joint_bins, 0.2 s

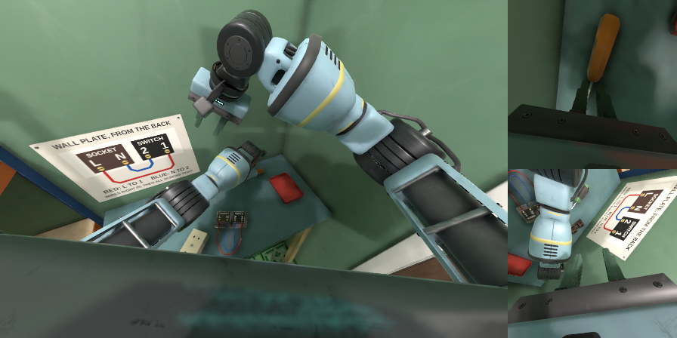R joints 91 -2 -61 86 73 -86 -97, 435 157 1210, 20 51 -84, -4 86 51, 36. L joints 61 -6 -44 35 15 -75 -26, 609 104 827, 26 18 -95, -80 -51 -32, 16. Torso joints 520. Base. Head 6 47. Camera 86 8 1444, 68 7 -73, 10 -100 0

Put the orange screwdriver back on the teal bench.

128 128 128 128 128 128 128 83 128 128 128 129 128 127 128 36 128 128 128 128 128 128
